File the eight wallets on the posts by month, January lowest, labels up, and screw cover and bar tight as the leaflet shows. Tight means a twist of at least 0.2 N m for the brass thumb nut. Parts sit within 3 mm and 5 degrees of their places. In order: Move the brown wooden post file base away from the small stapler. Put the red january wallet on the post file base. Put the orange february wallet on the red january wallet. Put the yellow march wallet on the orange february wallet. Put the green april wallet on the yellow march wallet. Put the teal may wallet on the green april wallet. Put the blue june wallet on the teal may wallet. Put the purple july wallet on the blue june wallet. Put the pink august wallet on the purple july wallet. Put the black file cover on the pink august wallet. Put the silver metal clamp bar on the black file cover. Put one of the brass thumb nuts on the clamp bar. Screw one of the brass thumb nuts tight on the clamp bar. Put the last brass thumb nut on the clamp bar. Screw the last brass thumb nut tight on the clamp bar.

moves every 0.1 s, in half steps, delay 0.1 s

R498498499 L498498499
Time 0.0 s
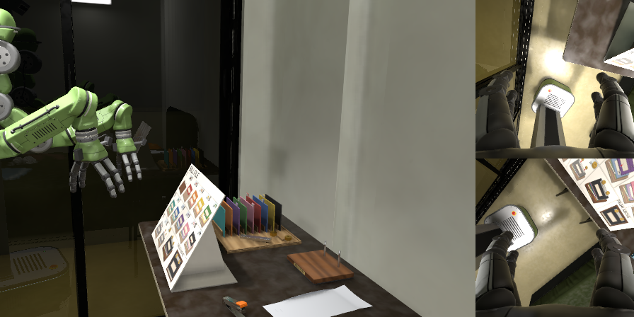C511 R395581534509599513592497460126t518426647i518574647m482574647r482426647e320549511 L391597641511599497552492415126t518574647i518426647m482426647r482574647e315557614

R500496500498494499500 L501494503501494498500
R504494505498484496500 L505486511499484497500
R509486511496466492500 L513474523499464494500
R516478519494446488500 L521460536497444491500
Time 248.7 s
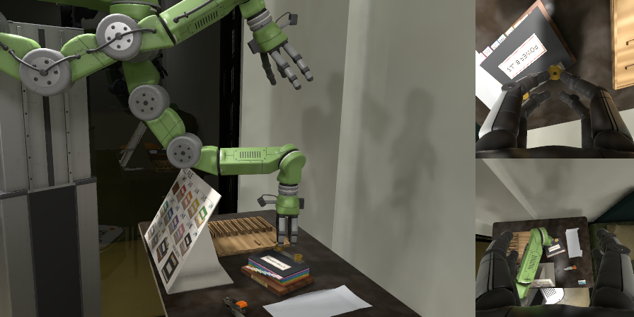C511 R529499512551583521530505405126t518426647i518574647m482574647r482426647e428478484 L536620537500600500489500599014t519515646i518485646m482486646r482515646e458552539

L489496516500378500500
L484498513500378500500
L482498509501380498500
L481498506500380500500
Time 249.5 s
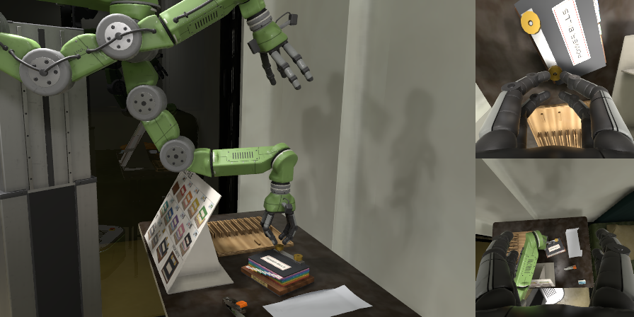C511 R529499512551583521530505405126t518426647i518574647m482574647r482426647e428478484 L530620541500600500403500474014t519515646i518485646m482486646r482515646e453554540

L500510500500510500500
L507508500500562500500
L512506501500598500500
L513506499500614500500i500500501
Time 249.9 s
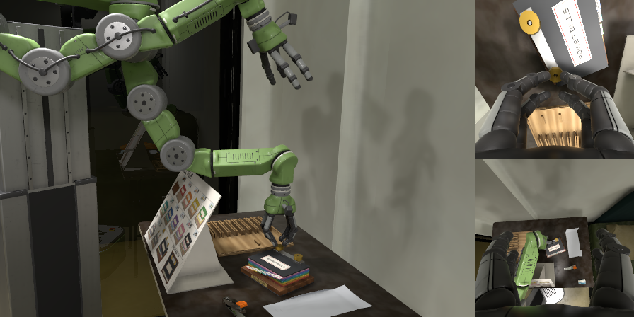C511 R529499512551583521530505405126t518426647i518574647m482574647r482426647e428478484 L531622541500600500400500491014t519515646i518485646m482486646r482515646e453554540

L515506496501620498500
L513506492501622498500
L511506488502624501500t499500501i500499501
L507506486502622501500
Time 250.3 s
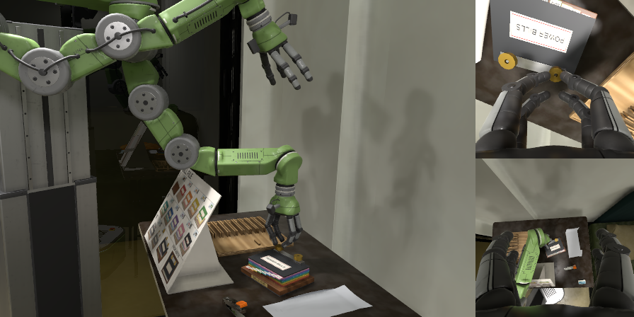C511 R529499512551583521530505405126t518426647i518574647m482574647r482426647e428478484 L535622539500600500438500578014t519515646i518486646m482486646r482515646e458552540

L506506485501622498500
L501506484499622497500
L497506483501622498500i500499501
L494506484501622498500
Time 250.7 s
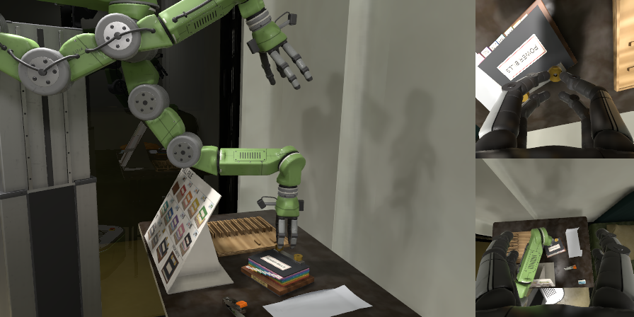C511 R529499512551583521530505405126t518426647i518574647m482574647r482426647e428478484 L535621536500600500511500599014t519514647i518485647m482486646r482515646e459551539

L490506483500624500500
L486508485500622500500
L481508489500622500500
L479506495498622499500
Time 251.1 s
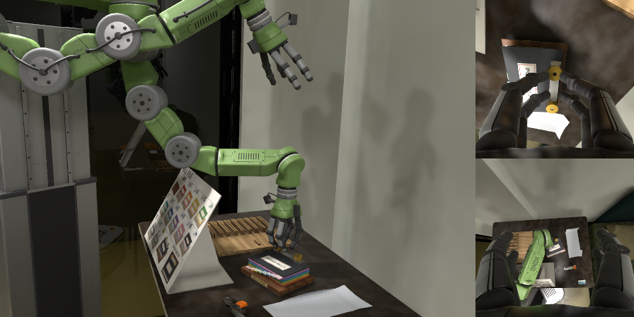C511 R529499512551583521530505405126t518426647i518574647m482574647r482426647e428478484 L533622532499600500589500545015t518514647i518484647m482486646r482515646e457551538

L478506500498622499500
L479508502500624500500t500501500i500501500
L479508505500624500500i500502500
L480508511500622500500
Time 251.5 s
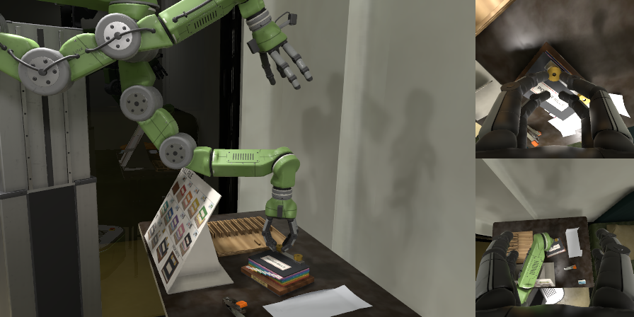C511 R529499512551583521530505405126t518426647i518574647m482574647r482426647e428478484 L530622532499600501595501469015t518514647i518483647m482486646r482515646e454552538

L484506513498622499500t500502501i500503501
L489506516497622501500
L490506518499624502500
L493508517500622500500i500503500
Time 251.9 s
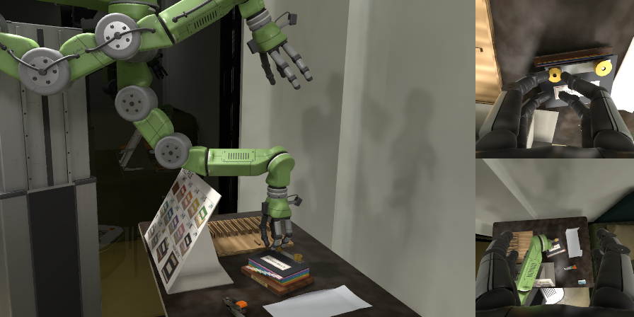C511 R529499512551583521530505405126t518426647i518574647m482574647r482426647e428478484 L527622535500600500536500407016t518516647i518484647m482486646r482515646e451552539

L498508518500622500500
L501508516499612502500t501499499
L502506511499590502500
L500506507499558502500t501498499
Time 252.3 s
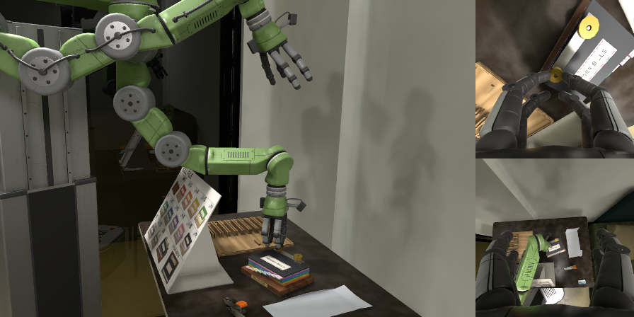C511 R529499512551583521530505405126t518426647i518574647m482574647r482426647e428478484 L527622539501600500455501411016t518517647i518486646m482486646r482515646e450551539

L499506502501528503500t500497499
hold
Le500512500
Lt500497499
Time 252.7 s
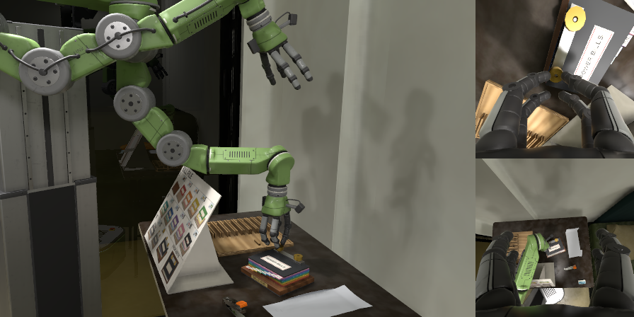C511 R529499512551583521530505405126t518426647i518574647m482574647r482426647e428478484 L528622539500600501439501421015t518517647i518486646m482486646r482515646e451550540

L496506499t500496499i500500501
hold
L495502497500488500500
L492492494500464500500
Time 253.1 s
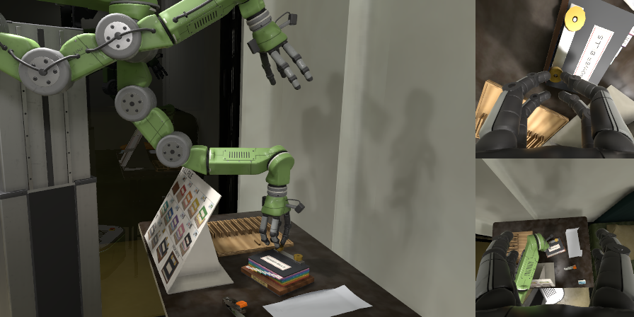C511 R529499512551583521530505405126t518426647i518574647m482574647r482426647e428478484 L528622539500600500440501420014t518515646i518485647m482486646r482515646e451551540

L492490490499434502500
L493492485499404502500t500501500
L495494482500386500500i500500499
L498496482500382500500
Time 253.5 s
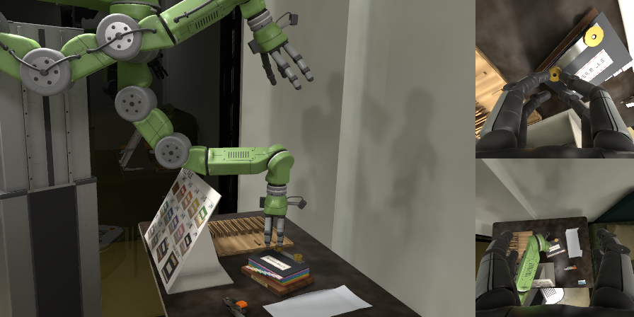C511 R530499512551583521530505405126t518426647i518574647m482574647r482426647e428478484 L527620537500600500492500400012t518513646i518486647m482486646r482515646e450552539

L502498482500380500500
L507498486500380500500t500501501
L509498487500380500500
L512498489500380500500
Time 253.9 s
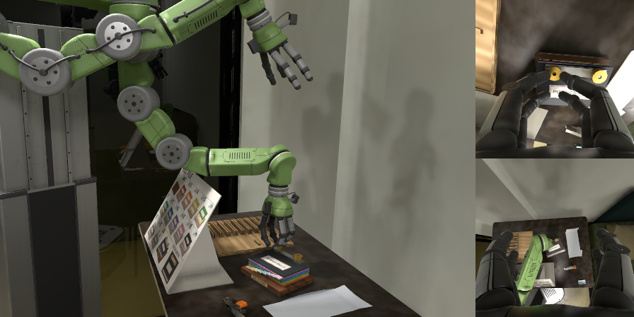C511 R529499512551583521530505405126t518426647i518574647m482574647r482426647e428478484 L528620533500600500572500431013t518515646i518486646m482486646r482515646e451552538

L515498493500380500500
L516498499500380500500
L515498503501380498500
L514498505501380498500
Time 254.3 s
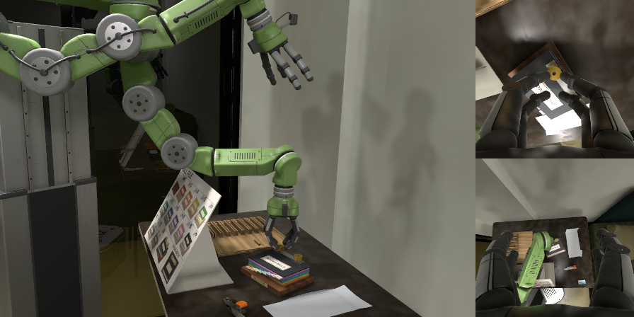C511 R529499512551583521530505405126t518426647i518574647m482574647r482426647e428478484 L532620532499600500599501513014t518515647i518485646m482486646r482515646e455552538

L512498508500380500500
L511496512498380499500
L507498515500380500500
L504498515500380500500
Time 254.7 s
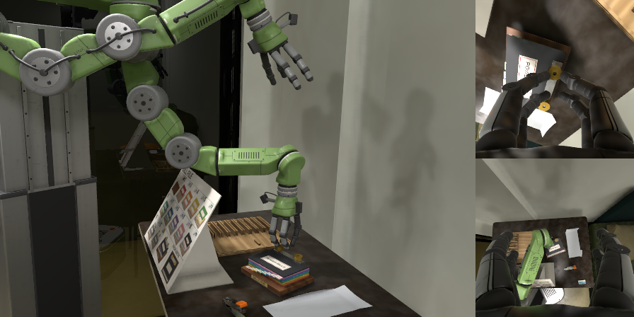C511 R529499512551583521530505405126t518426647i518574647m482574647r482426647e428478484 L535620534500600500552500585014t518515647i518485646m482486646r482515646e457552538

L500498517500382500500
L496496519500380500500
L492498519500380500500
L489498516501380498500
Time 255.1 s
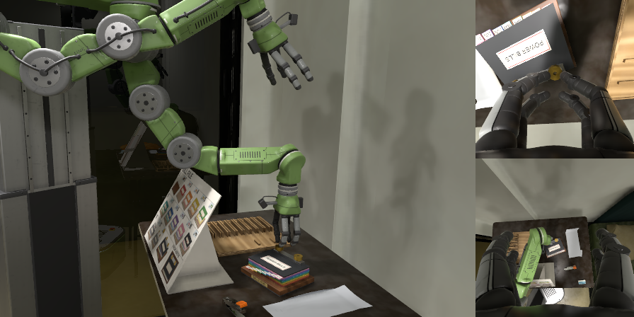C511 R529499512551583521530505405126t518426647i518574647m482574647r482426647e428478484 L535620538500600500467500594014t518515647i518485646m482486646r482515646e458552539

L484498513500380500500
L483498510500382500500
L481498506500380500500
L480498501500380500500
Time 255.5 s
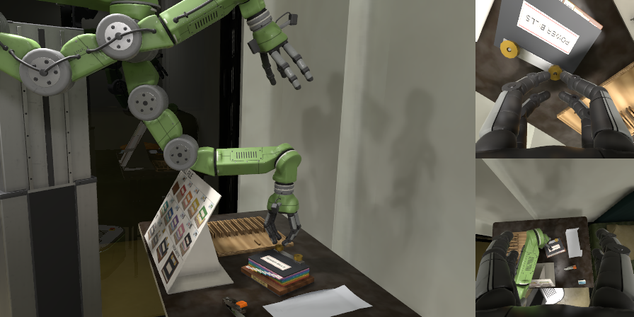C511 R529499512551583521530505405126t518426647i518574647m482574647r482426647e428478484 L533620541500600500406500534014t518515647i518485646m482486646r482515646e455553540

L481500499500392500500
L484504499500414500500
L491508499
L500512500500512500500
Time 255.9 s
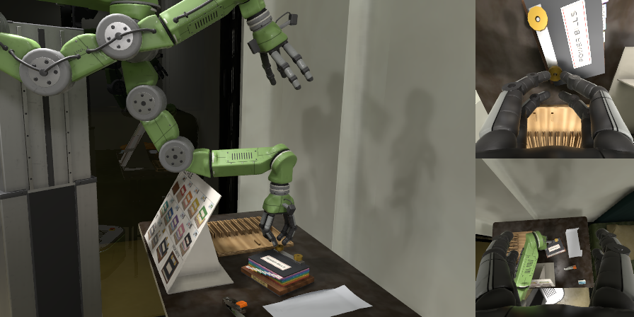C511 R529499512551583521530505405126t518426647i518574647m482574647r482426647e428478484 L529621541500600500407500464014t518515647i518485646m482486646r482515646e452555540

L506508502500560500500
L512508501500596500500i500498501
L514508497500616500500
L513508495502622501500
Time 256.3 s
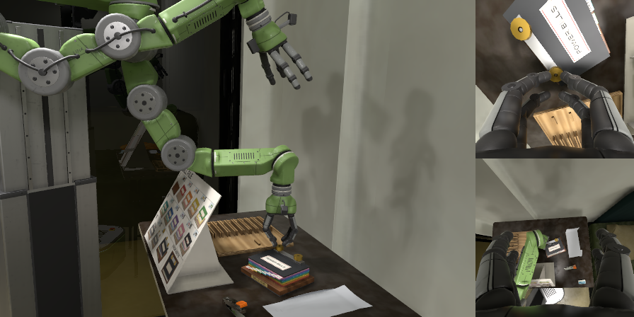C511 R529499512551583521530505405126t518426647i518574647m482574647r482426647e428478484 L532622541500600500401501513013t518516647i518487645m482486646r482515646e454554540

L511508491503622499500i500497502
L511508488501622498500
L507508486500624500500t500499499
L503508485502622501500i500496502
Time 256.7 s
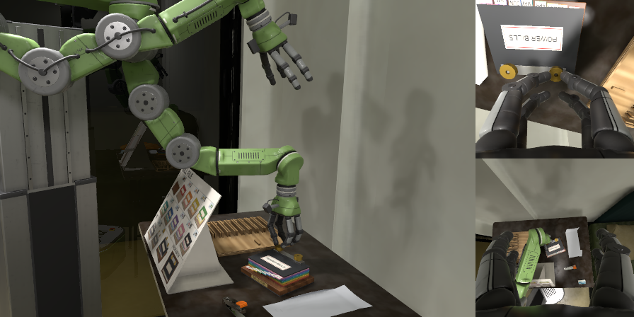C511 R529499512551583521530505405126t518426647i518574647m482574647r482426647e428478484 L535622539500600499447501585013t519516647i518487646m482486646r482515646e458552540

L500508483501622498500i500496502
L495508482501622498500
L490508483501622498500i500496503
L486508485500624500500t499500501
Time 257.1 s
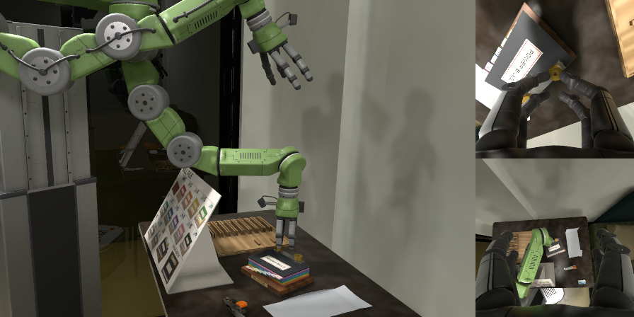C511 R529499512551583521530505405126t518426647i518574647m482574647r482426647e428478484 L536622535500600500533500594013t519514646i518485646m482486646r482515646e459551539

L482508488500622500500
L480510491500622500500
L479510495500622500500t500501500
L477510499500624500500
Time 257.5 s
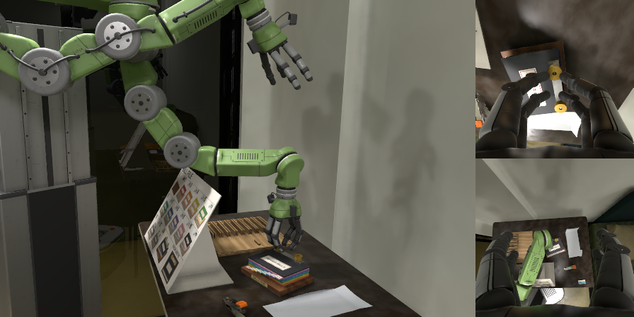C511 R529499512551583521530505405126t518426647i518574647m482574647r482426647e428478484 L533622532499600500594501534014t518514646i518484647m482486646r482515646e457551538

L478510504498624499500
L478510507498622499500
L480510511498622499500
L483510515498622499500i500498502
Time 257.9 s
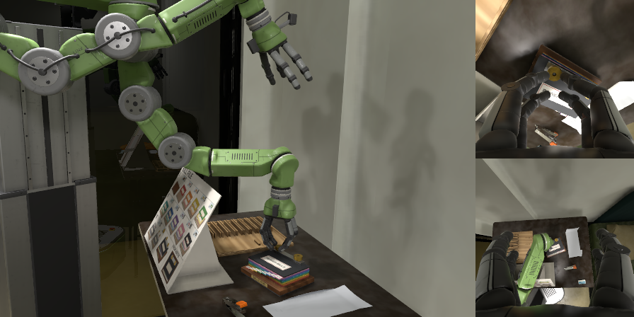C511 R529499512551583521530505405126t518426647i518574647m482574647r482426647e428478484 L529622532499600500586501448015t518515646i518484647m482486646r482515646e453552538

L486510517498622499500
L490510518500624500500i500498502
L493510517499624502500
L496510519499622502500
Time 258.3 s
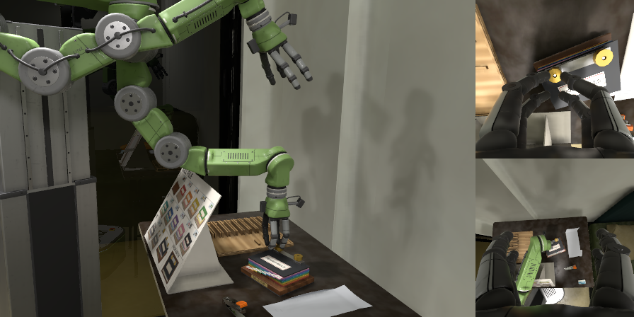C511 R529499512551583521530505405126t518426647i518574647m482574647r482426647e428478484 L527622536501600501513501401014t518515646i518485646m482486646r482515646e450552539

L499510516499610502500
L499508512499590502500t501499500
L500508507501560503500
L498508503501528503500
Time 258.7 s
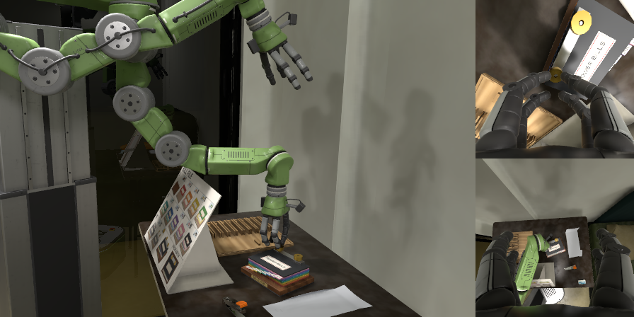C511 R529499512551583521530505405126t518426647i518574647m482574647r482426647e428478484 L528622539501600500444501417013t519516647i518486646m482486646r482515646e450551540

Li500495502
Li500494503
Lt500498500
L494504498499488502500
L492494494499464502500i500494503
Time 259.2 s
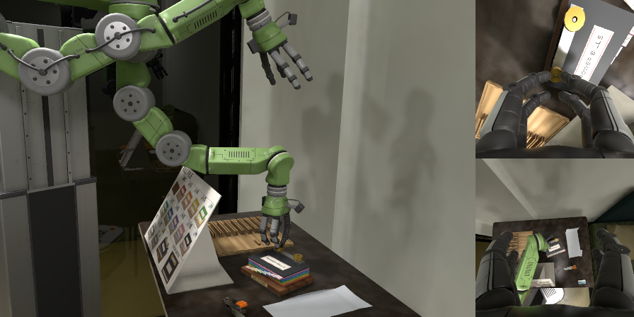C511 R529499512551583521530505405126t518426647i518574647m482574647r482426647e428478484 L528622539501600500439501421013t519515647i518486646m482486646r482515646e451550540

L491492492501434503500t499506500i500488502m500494500r500506500
L495492487499404502500t499510500i500486500m500491500r500509500
L495494482500386500500i500494498
L496496481500380500500t500504500i500500498
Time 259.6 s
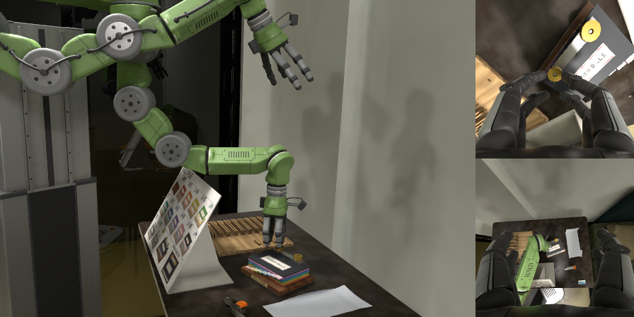C511 R530499512551584521530505405126t518426647i518574647m482574647r482426647e428478484 L527621537500600500480500402028t518519647i518476649m482481646r482519646e450551539

L501496484500380500500
L506498485500380500500i500502499
L512498486500380500500
L512500489500380500500i500501500
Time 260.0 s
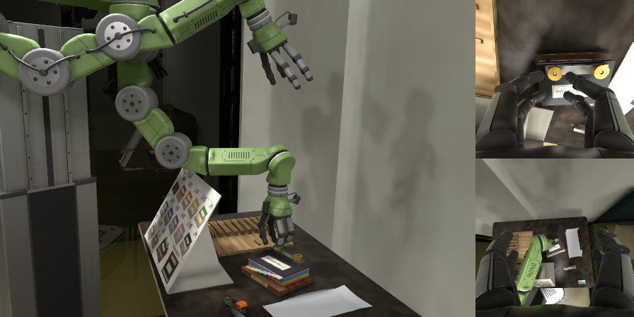C511 R529499512551583521530505405126t518426647i518574647m482574647r482426647e428478484 L528620534500600500564500423032t518524647i518475647m482477646r482523646e451552538

L513498495500380500500
L514498497500380500500
L514496500500380500500
L514498505500380500500
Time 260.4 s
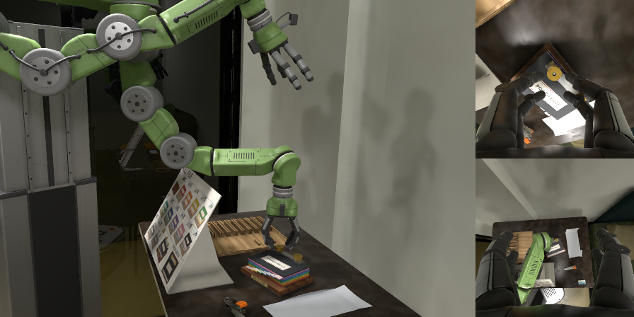C511 R530499512551583521530505405126t518426647i518574647m482574647r482426647e428478484 L531621532499600500600501501031t518524647i518476647m482477646r482523646e454552538

L513498509500380500500
L511498512501382498500
L509498516501382498500
L503498517500380500500
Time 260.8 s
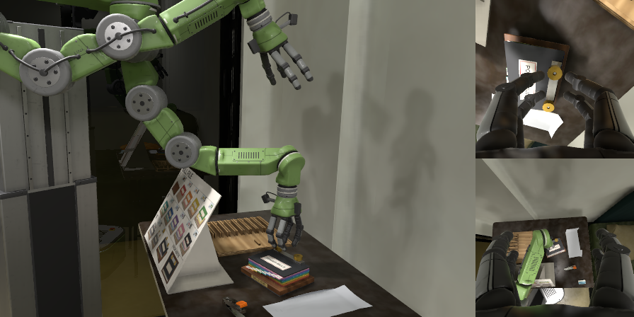C511 R529499512551583521530505405126t518426647i518574647m482574647r482426647e428478484 L535621534500600500562500578031t518524647i518476647m482477646r482523646e457551538

L500496517500380500500
L498498518500380500500
L493498517500380500500
L489498516500380500500
